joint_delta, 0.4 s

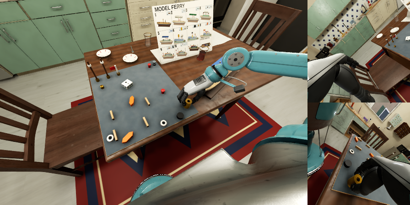R joints 130 91 -126 128 108 -52 -45, 394 -296 42, 0 0 -100, 32 95 0, 25, tips 15 26 124, 24 66 125, 6 66 125. L joints 143 73 -66 107 98 -113 36, 417 380 400, 0 0 -100, -100 0 0, 96, tips 15 12 123, 21 -106 124, 4 -106 125. Torso joints 158. Base. Head -26 54. Camera 203 -32 439, 52 -25 -81, -43 -90 0

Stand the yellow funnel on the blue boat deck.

R503503505500503492500483t501513497i499495499m500494498 B500500500 E501500
